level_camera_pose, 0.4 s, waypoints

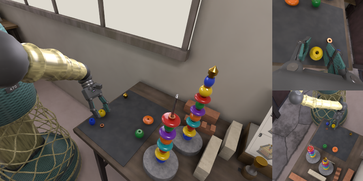R -161 571 545, 46 75 -47, -71 0 -70, 52. Camera 605, 2 61 79, 100 -3 0
R460643386546575453429500430052

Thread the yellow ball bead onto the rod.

R460643386546575453429500430036
